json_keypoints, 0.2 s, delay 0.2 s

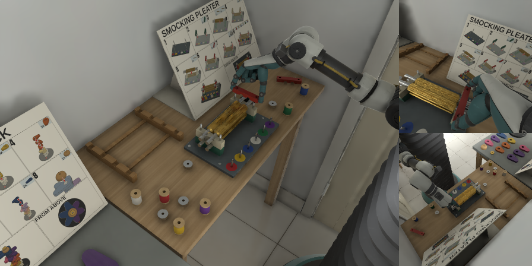R 557 -216 109, 4 37 -93, 99 -12 0, 60, tips 15 -4 125, 15 96 126, 6 45 62, -10 42 56, -22 42 51. Base. Camera 283 607 789, 32 -62 -71, -87 -49 3
{"arm": {"points": [551.3, -260.6, 220.5, 517.1, -211.6, 109.1, 596.1, -221.2, 109.0], "thumb": [14.9, -4.2, 125.0], "index": [15.2, 95.6, 125.6], "middle": [6.1, 45.3, 62.4], "ring": [-10.1, 42.5, 55.8], "little": [-22.1, 42.1, 50.7]}, "base": [0.0, 0.0, 0.000]}

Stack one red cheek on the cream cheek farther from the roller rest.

{"arm": {"points": [553.3, -261.2, 218.4, 526.4, -211.5, 107.7, 590.5, -219.5, 107.4], "thumb": [15.8, 17.2, 127.4], "index": [16.1, 73.8, 126.6], "middle": [6.1, 44.5, 63.0], "ring": [-10.5, 42.0, 56.4], "little": [-21.7, 42.1, 50.5]}, "base": [0.1, 0.1, 0.000]}
